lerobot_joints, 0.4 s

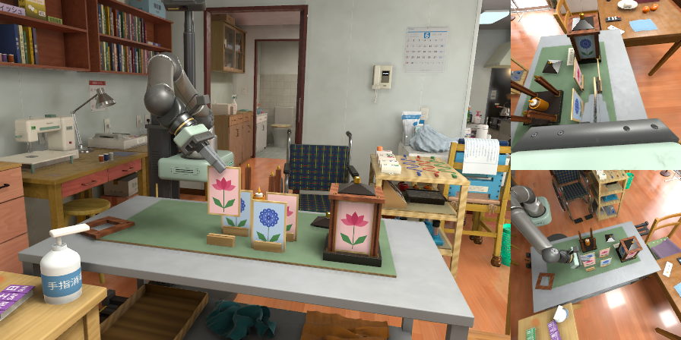R joints 90 55 28 61 25 57 -88, 354 -653 204, 71 0 -70, 0 -100 0, 2. Torso joints 447. Base. Camera 660 -1552 395, -23 95 -20, 97 24 2
{"j1.pos": 90.2, "j2.pos": 55.1, "j3.pos": 28.1, "j4.pos": 60.9, "j5.pos": 25.2, "j6.pos": 57.1, "j7.pos": -87.6, "grip.pos": 2, "t1.pos": 446.5, "forward.pos": 0.0, "left.pos": 0.0, "turn_left.pos": 0.0}

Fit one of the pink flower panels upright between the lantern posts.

{"j1.pos": 92.9, "j2.pos": 42.4, "j3.pos": 31.3, "j4.pos": 73.9, "j5.pos": 28.9, "j6.pos": 54.7, "j7.pos": -85.7, "grip.pos": 0, "t1.pos": 446.5, "forward.pos": 0.1, "left.pos": 0.0, "turn_left.pos": 0.0}
